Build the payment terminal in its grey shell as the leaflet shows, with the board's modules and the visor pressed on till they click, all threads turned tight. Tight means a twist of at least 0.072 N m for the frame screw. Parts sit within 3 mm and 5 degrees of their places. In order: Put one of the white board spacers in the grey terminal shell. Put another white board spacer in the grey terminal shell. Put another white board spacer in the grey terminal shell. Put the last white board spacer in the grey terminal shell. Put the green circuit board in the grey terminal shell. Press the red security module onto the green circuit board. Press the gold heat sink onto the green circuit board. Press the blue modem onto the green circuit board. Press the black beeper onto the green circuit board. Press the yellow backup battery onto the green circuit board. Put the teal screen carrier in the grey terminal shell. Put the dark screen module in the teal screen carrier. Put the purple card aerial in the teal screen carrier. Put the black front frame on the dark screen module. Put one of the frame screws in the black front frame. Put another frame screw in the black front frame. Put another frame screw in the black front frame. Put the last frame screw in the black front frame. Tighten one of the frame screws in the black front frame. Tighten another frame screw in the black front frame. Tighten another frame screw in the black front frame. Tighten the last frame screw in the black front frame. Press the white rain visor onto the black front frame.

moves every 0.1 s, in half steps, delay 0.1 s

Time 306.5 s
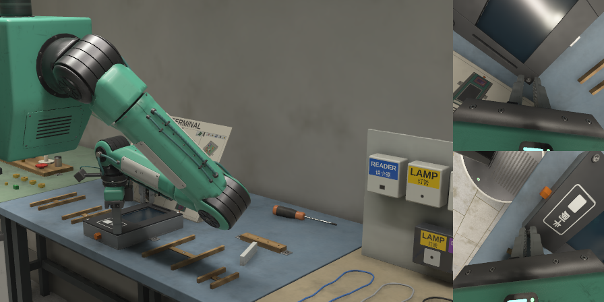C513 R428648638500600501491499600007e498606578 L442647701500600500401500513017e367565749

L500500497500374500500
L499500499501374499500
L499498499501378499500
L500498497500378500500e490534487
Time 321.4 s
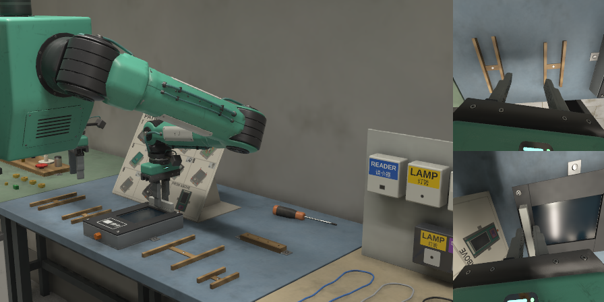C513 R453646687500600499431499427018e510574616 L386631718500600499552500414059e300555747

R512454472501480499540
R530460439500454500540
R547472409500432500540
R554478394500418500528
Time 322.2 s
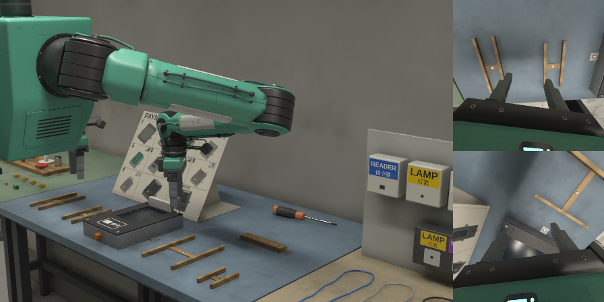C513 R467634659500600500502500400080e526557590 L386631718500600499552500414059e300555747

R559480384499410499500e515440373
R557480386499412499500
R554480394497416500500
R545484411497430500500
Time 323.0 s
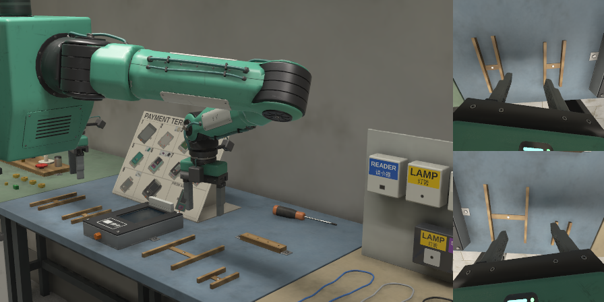C513 R487629621500600501587500451080e527541544 L386631718500600500552500414059e300555747

R500502500500500500500
hold
R499498499
hold
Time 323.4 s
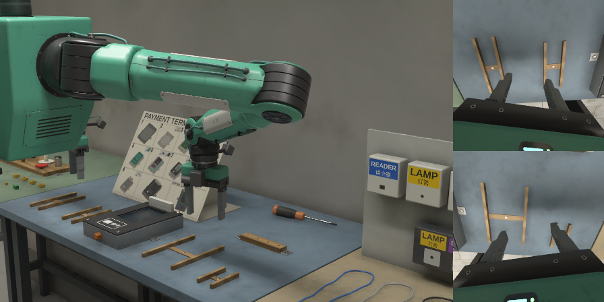C513 R487631621500600500588500452080e526541544 L386631718500600499552500414059e300555747

hold
R497500500
R496500501
hold
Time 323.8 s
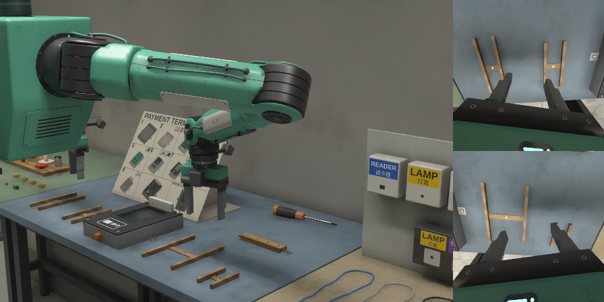C513 R487631621500600500587500452080e526541544 L386631718500600500552500414059e300555747

hold
hold
hold
hold
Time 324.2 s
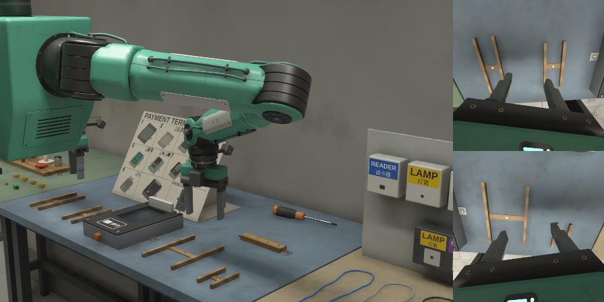C513 R487631621500600500587500452080e527542545 L386631718500600500552500414059e300555747

hold
hold
hold
hold
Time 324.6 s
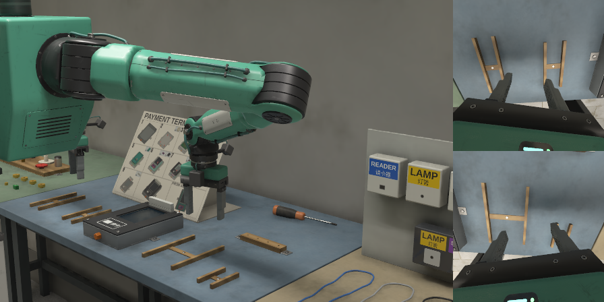C513 R487631621500600500587500452080e527542545 L386631718500600500552500414059e300555747

done
